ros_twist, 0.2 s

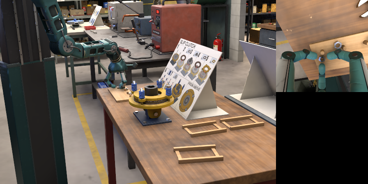R 31 414 13, 0 0 -100, 37 -93 0, 30, tips 0 -23 137, 20 12 136, -20 12 136. Base. Camera 1456 -641 529, -74 61 -29, 65 76 -4

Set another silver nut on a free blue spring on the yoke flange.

twist: {linear: {x: -0.004, y: -0.003, z: -0.016}, angular: {x: 0.00, y: 0.00, z: 0.00}}
gripper: {position: 0.030}
thumb: {thumb_x: 0.000, thumb_y: 0.000, thumb_z: 0.000}
index: {index_x: 0.000, index_y: 0.000, index_z: 0.000}
middle: {middle_x: 0.000, middle_y: 0.000, middle_z: 0.000}
cmd_vel: {linear: {x: 0.000, y: 0.000}, angular: {z: 0.00}}
